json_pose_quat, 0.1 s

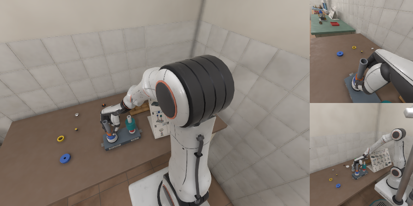R 476 209 112, -27 32 -91, 77 63 -1, 16, tips 22 39 176, 22 90 177, 10 64 89, -14 60 80, -31 60 72. Base. Camera 15 125 737, 64 -28 -71, -40 -92 0
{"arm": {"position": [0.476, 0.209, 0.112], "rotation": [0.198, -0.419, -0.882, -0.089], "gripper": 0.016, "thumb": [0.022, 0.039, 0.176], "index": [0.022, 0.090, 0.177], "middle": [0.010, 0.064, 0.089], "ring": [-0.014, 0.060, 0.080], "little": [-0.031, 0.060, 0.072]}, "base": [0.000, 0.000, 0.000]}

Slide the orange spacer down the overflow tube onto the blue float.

{"arm": {"position": [0.476, 0.209, 0.108], "rotation": [0.199, -0.415, -0.883, -0.088], "gripper": 0.014, "thumb": [0.022, 0.040, 0.176], "index": [0.022, 0.089, 0.178], "middle": [0.009, 0.064, 0.089], "ring": [-0.014, 0.061, 0.079]}}
